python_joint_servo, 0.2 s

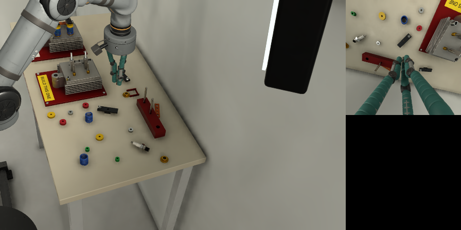R joints 36 -60 37 81 -20 73 -56, 577 80 990, 1 0 -100, -86 50 -1, 10. Torso joints 779. Base. Camera 224 -830 1808, 40 59 -70, 89 -42 15
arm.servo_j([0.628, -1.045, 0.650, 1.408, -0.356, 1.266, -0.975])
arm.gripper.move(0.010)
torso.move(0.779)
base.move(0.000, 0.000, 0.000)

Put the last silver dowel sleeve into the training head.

arm.servo_j([0.531, -1.043, 0.641, 1.368, -0.375, 1.327, -0.902])
arm.gripper.move(0.000)
